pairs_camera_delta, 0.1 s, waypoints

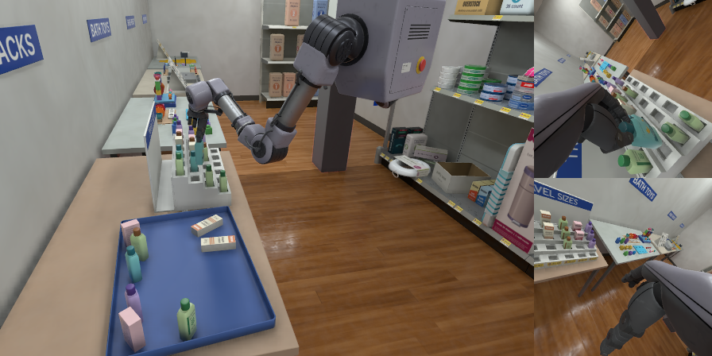R 211 -414 1469, -3 90 44, -70 -34 63, 96, tips 15 -12 123, 26 105 124, 5 106 125, -16 106 122, -40 102 103. L -265 -161 1301, -23 86 46, 3 48 -88, 14, tips 14 -29 125, 21 -59 126, 5 -58 125, -12 -42 56, -28 -40 51. Base. Camera 742, 3 -90 -44

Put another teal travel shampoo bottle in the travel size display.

R: position x=+0 y=+0 z=+0 rotation rx=-0.1 ry=-0.1 rz=+0.1 | L: position x=+8 y=-22 z=+78 rotation rx=+0.2 ry=-7.2 rz=-3.6 grip=-14 thumb thumb_x=+2 thumb_y=-13 thumb_z=-3 index index_x=-1 index_y=+9 index_z=-3 middle middle_x=+0 middle_y=+5 middle_z=-2 ring ring_x=+0 ring_y=+0 ring_z=+0 little little_x=+0 little_y=+1 little_z=+1 | base forward=+0 left=+0 turn_left=+0.0
